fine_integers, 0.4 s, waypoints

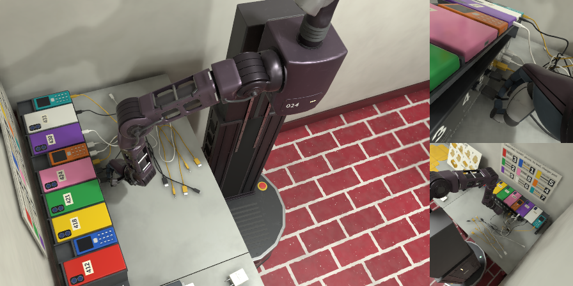R -7 -533 17, 4 -42 -90, -100 -9 0, 2, tips 14 24 90, 16 42 91, 6 37 62, -8 34 55, -18 33 50. Base. Camera 738 -594 1450, -47 27 -84, 31 94 12
-728,-53256,1651,20728,-18941,4654,246,1447,2424,9027,1614,4184,9150,571,3676,6194,-839,3357,5514,-1806,3275,4997,0,0,0

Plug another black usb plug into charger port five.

-673,-53327,1705,20712,-18982,4597,0,1567,3587,8666,1836,3273,8566,573,3680,5787,-838,3358,5186,-1756,3275,4797,-6,-10,-1
